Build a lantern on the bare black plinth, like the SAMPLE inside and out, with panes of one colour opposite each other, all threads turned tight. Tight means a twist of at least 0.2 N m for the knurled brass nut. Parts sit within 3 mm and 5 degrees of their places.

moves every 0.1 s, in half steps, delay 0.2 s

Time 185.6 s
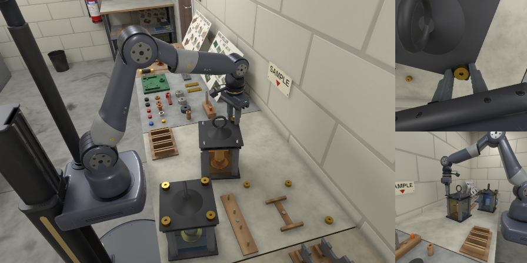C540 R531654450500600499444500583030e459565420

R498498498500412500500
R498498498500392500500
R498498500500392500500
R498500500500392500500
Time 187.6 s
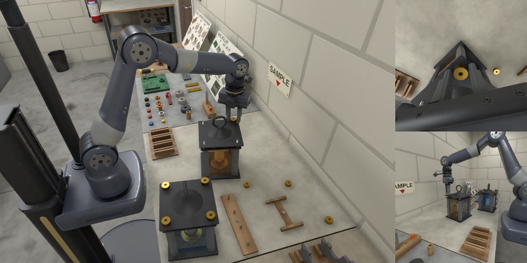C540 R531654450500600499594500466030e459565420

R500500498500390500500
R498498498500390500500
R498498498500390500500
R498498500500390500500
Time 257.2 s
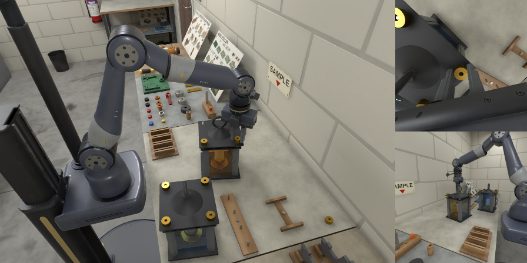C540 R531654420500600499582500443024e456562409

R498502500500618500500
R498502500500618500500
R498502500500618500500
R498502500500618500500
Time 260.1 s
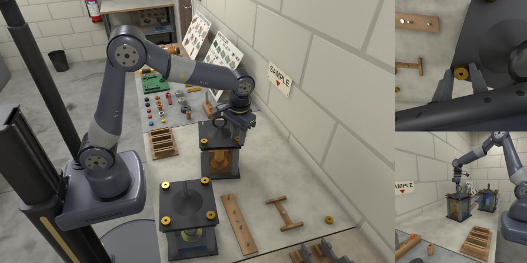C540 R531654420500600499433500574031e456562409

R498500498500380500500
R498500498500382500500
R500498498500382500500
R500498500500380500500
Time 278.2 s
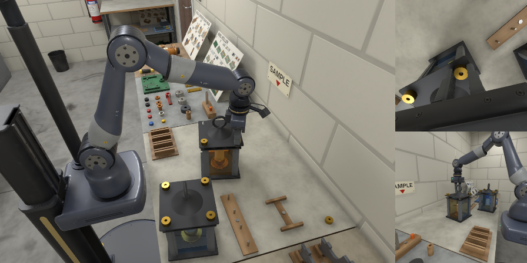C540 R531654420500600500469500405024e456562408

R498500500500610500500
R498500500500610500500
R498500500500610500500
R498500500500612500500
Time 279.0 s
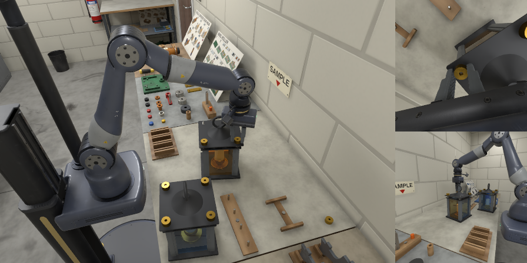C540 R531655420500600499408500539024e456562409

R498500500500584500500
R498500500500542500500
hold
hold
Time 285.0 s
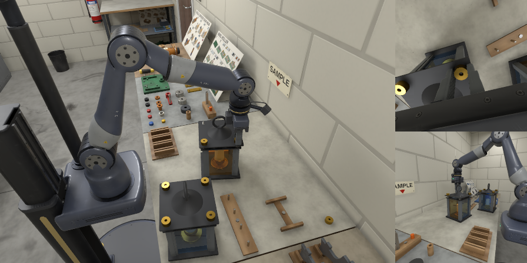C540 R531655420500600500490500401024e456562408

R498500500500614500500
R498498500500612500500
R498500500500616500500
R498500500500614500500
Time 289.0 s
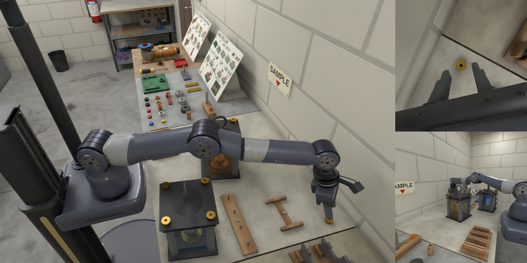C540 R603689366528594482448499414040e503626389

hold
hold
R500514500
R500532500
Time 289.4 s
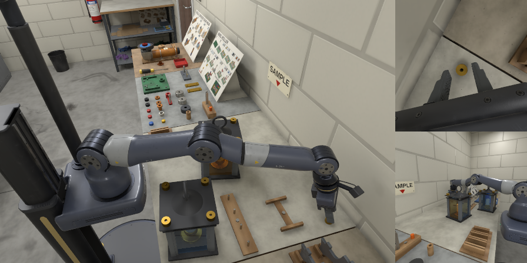C540 R604692366530594482450499413040e503628389

R498538502
R498528502
R498516500
hold
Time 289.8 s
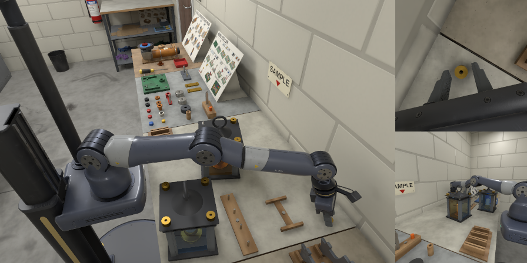C540 R604698366530594482450500413040e504631389

R498498500
hold
R498498500500500500460
hold
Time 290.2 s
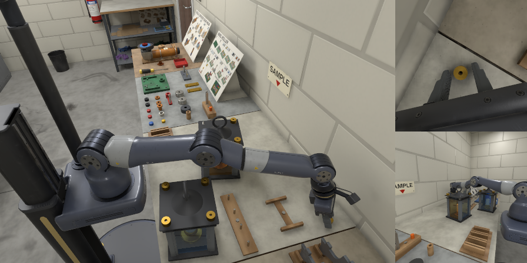C540 R604700366530594482450500413040e504633389

hold
hold
hold
hold
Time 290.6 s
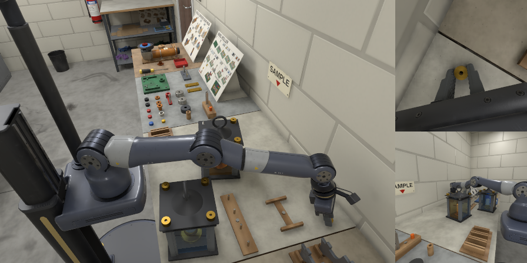C540 R604700366530594482450499413024e504633389

R498494500500498500500
R498470502500492500500
R498440504500482500500
R491408509500470500500
R481390517500458500500
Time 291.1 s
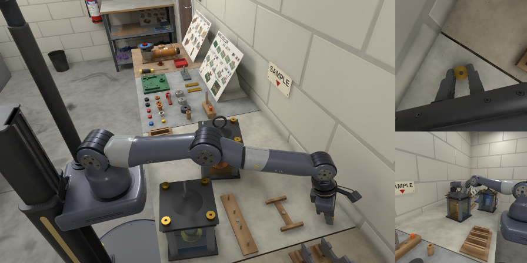C540 R604696366530594484454499411023e504631388

R464382532502450500500
R449392545502444500500
R434406558500442500500
R421420569500442500500
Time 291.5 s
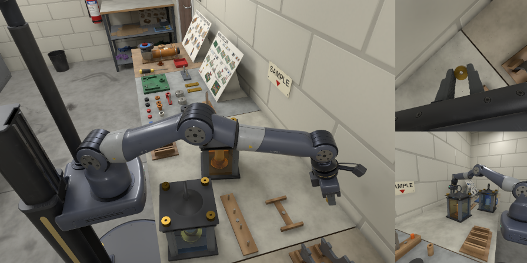C540 R599673371534594495486500401023e498609388

R413438576500444502500
R406448580500442502500
R404452580500444502500
R404452580502444502500
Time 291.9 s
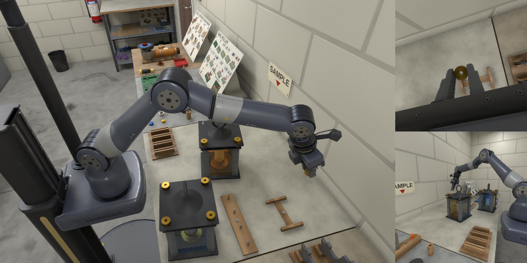C540 R582657387533594509529499404023e483584392

R402450580502442502500
R402450580500442502500
R402452580500444502500
R402452580500442502500
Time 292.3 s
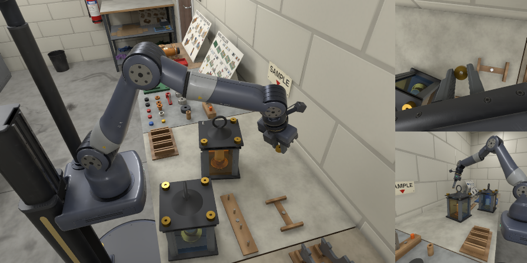C540 R561647404526594522567499425023e468569397

R402452580500442502500
R403454578502444502500
R401452577502442502500
R401452577500442502500
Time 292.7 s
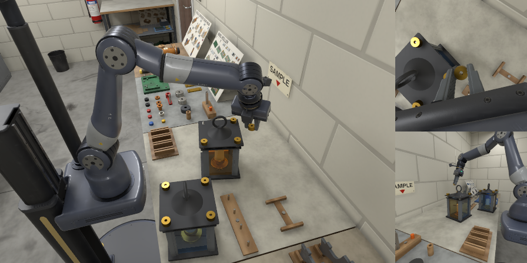C540 R540637421514594531591499460023e453560402

R401454577500442500500
R403464578500438502500
R403496574500430502500
R407532568500424502500
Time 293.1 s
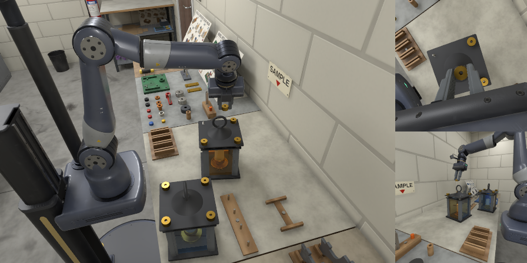C540 R518627437500594534600499502023e439555405

R435572546502430502500
R462598525502442502500
R485586509500462502500
R494560502500476500500
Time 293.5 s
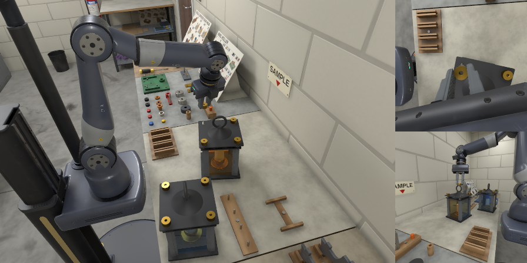C540 R502637450482594529585500552023e436554408

R498528498
hold
hold
R500512498
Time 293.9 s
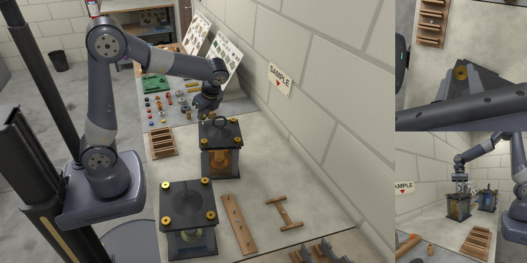C540 R501648451478594526576500565023e442556411

R500524496
R500526498
R498518498
R498510498
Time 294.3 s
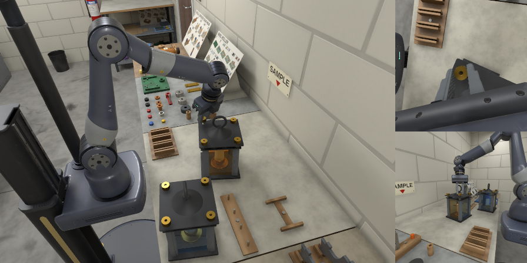C540 R501652450478594526576500565023e444557412

hold
hold
R500500498500500500517
hold
hold
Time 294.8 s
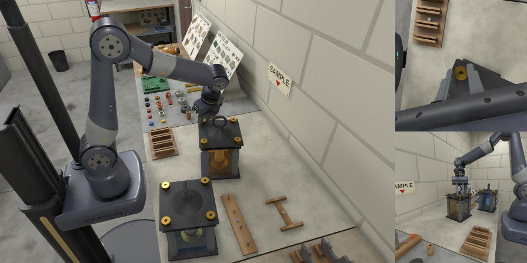C540 R501653450478594526576500565023e445557412

hold
R498500498491500491500
R500502498473500478500
R500500500466500472500
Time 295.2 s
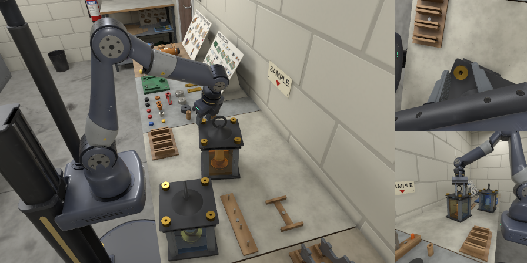C540 R501654450478594526576500565040e445557412

R500498498466498472500
R500498498475500478500
R500498498489500489500
hold
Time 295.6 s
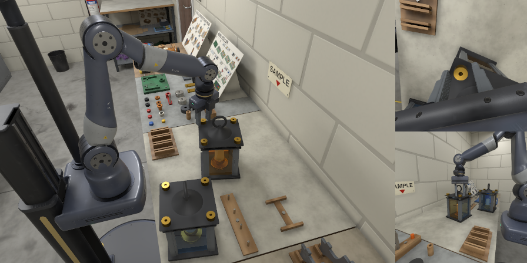C540 R501654450495600505576501565040e438556414

hold
hold
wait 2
R498502498
hold
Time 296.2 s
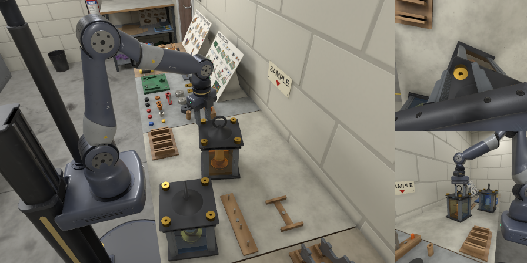C540 R501654450500600500576500565040e437555414

hold
hold
R500498498500500500460
hold
hold
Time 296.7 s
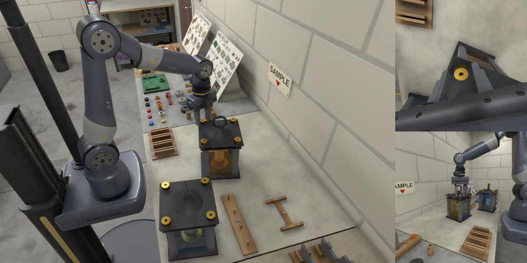C540 R501654450500600500576500565040e437555414

hold
hold
hold
hold
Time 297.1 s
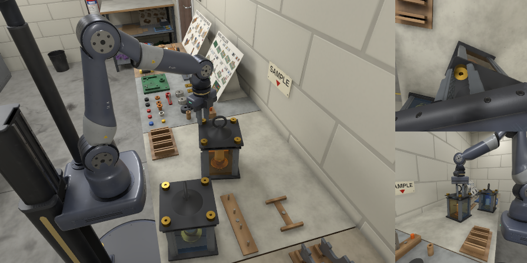C540 R501654450500600499576500565023e437555414

R500502498
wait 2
R500502498500548500500
R500502498500596500500
R500502498500610500500
R500502498500612500500
R500502498500616500500
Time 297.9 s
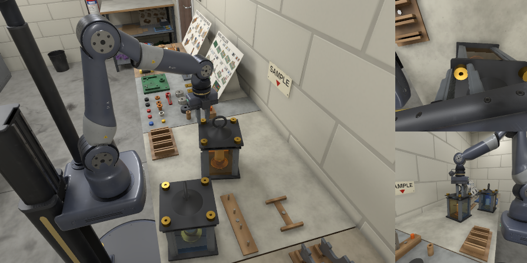C540 R501654450500600500597500525023e437555414

R500502498500614500500
R500502498500612500500
R500502498500616500500
R500502498500616500500
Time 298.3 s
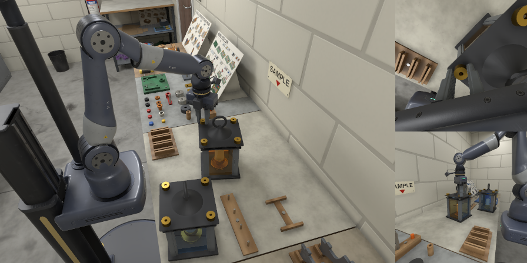C540 R501654450500600500583500444023e437555414

R500502498500616500500
R500502498500616500500
R500502498500614500500
R500502498500614500500
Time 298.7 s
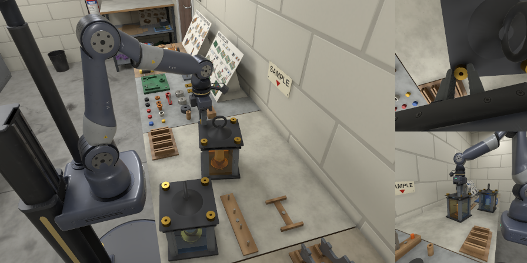C540 R501654450500600500512500401023e437555414

R500502498500612500500
R500502498500616500500
R500502498500616500500
R500502498500614500500
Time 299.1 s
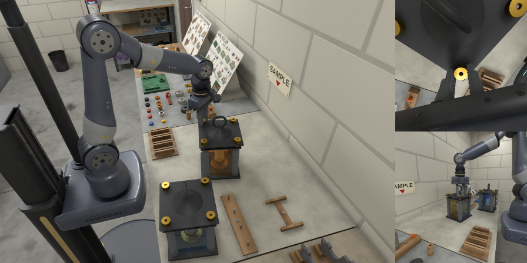C540 R501654450500600500433500426023e437555414

R500502498500612500500
R500502498500612500500
R500502498500616500500
R500502498500616500500
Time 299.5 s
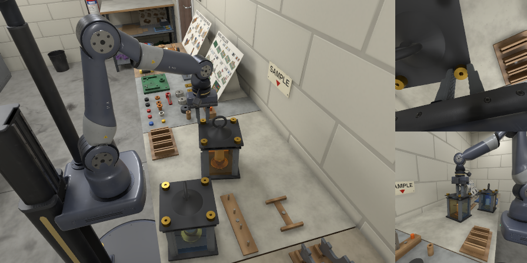C540 R501654450500600500400500501023e437555414

R500502498500608500500
R500502498500568500500
R500502498500526500500
hold
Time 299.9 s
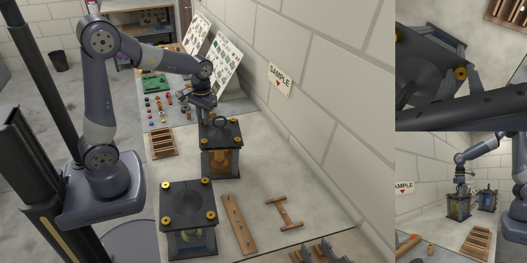C540 R501654450500600500431501572023e437555414

hold
R498502498500500500510
R498502498500500500507
hold
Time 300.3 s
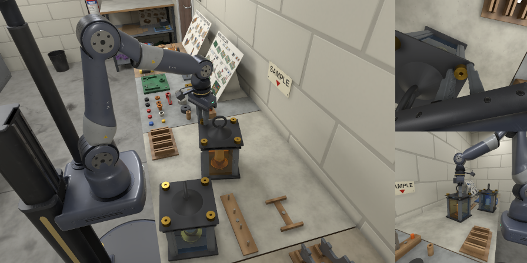C540 R501654450500600499434501575024e437555414

hold
R500500498500492500500
R500498498500450500500
R500498498500406500500
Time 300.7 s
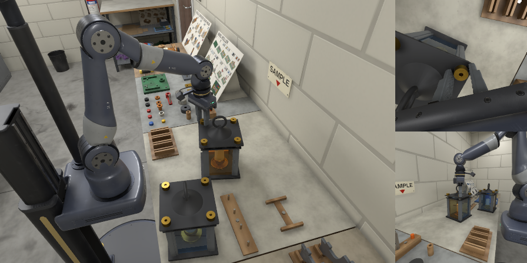C540 R501655450500600499434501575030e437555414

R500498498500388500500
R500500498500380500500
R500500500500380500500
R498500500500382500500
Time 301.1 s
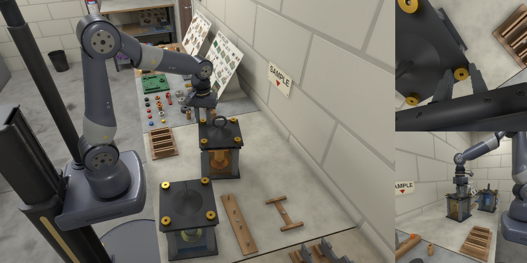C540 R501654450500600499401500516030e437555414

R498498498500382500500
R500498498500382500500
R500498498500382502500
R500500498500382502500
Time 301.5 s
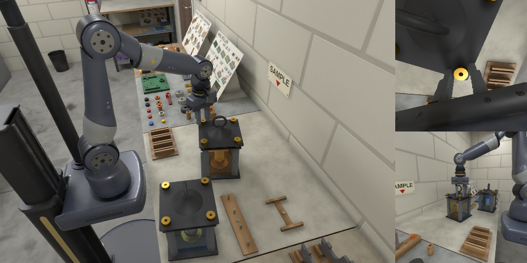C540 R501654450501600499426500432030e437555414

R498500498500382500500
R498498498500382500500
R500498500500382500500
R500500498500384500500
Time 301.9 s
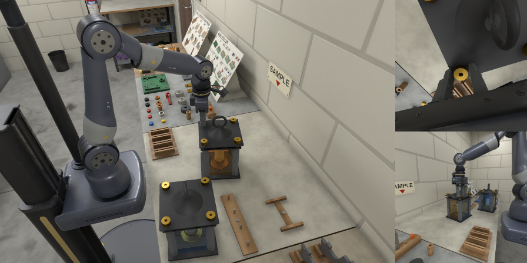C540 R501654450500600499508499400030e437555414

R498500498500382500500
R498498498500380500500
R500498500500380500500
R500498498500382500500
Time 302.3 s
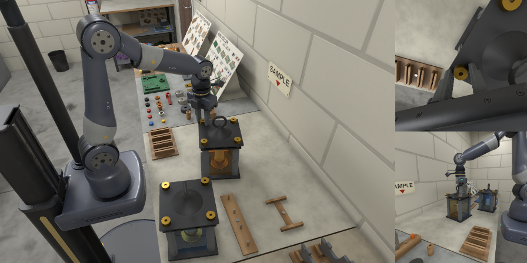C540 R501654450500600499582499443030e437555414

R500500498500380500500
R498500498500382500500
R498500498500380500500
R500498498500382500500
